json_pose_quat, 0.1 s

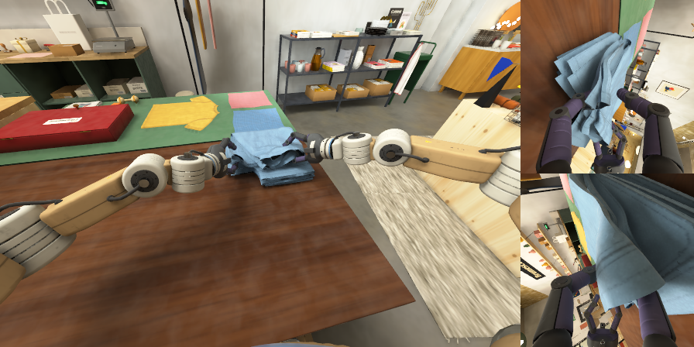R 600 -199 885, 72 54 -43, -50 -2 -86, 3, tips 0 -12 143, 0 8 143. L 589 -16 892, 79 -43 -45, 50 2 86, 29, tips 0 23 146, 0 -23 147. Base. Camera 117 -16 1249, 71 -13 -69, -18 -98 0
{"right": {"position": [0.600, -0.199, 0.885], "rotation": [0.508, -0.694, 0.483, -0.166], "gripper": 0.003, "thumb": [0.000, -0.012, 0.143], "index": [0.000, 0.008, 0.143]}, "left": {"position": [0.589, -0.016, 0.892], "rotation": [0.483, 0.667, 0.528, 0.207], "gripper": 0.029, "thumb": [0.000, 0.023, 0.146], "index": [0.000, -0.023, 0.147]}, "base": [0.000, 0.000, 0.000]}

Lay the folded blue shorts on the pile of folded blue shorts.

{"right": {"position": [0.600, -0.199, 0.886], "gripper": 0.000, "thumb": [0.000, 0.014, 0.128], "index": [0.000, -0.026, 0.120]}, "left": {"position": [0.588, -0.015, 0.893], "gripper": 0.037, "thumb": [0.000, 0.027, 0.146], "index": [0.000, -0.027, 0.147]}}
